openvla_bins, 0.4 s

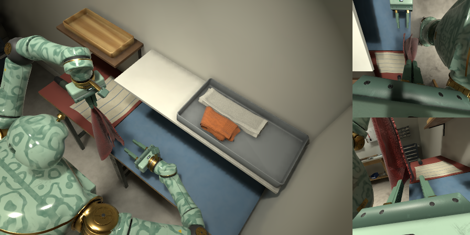R -198 127 1132, -79 -49 37, 61 -65 46, 43. L -292 -48 901, -7 53 84, -77 51 -39, 3. Base. Camera 1960, 5 -54 -84

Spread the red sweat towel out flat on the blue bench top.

101 112 140 128 129 129 43 128 128 128 128 128 128 0 128 128 128
